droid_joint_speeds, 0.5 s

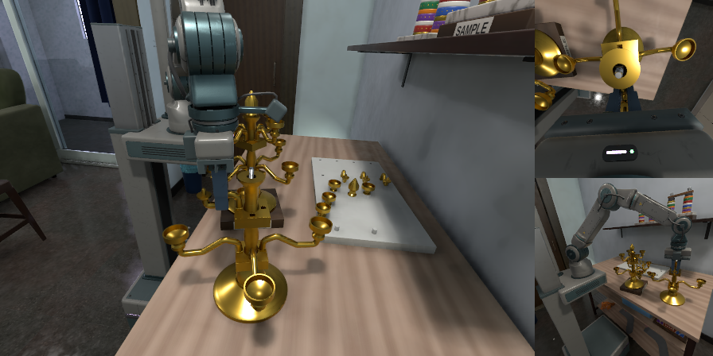R joints 62 41 -3 80 4 59 -79, 330 -535 216, 3 1 -100, 23 -97 0, 11. Torso joints 576. Base. Camera 439 -885 439, -9 89 -45, 99 12 3

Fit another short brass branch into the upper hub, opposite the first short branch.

[0.00, -0.03, 0.00, -0.01, 0.00, 0.04, 0.00, 0.77, 0.000, 0.000, 0.000, 0.000]
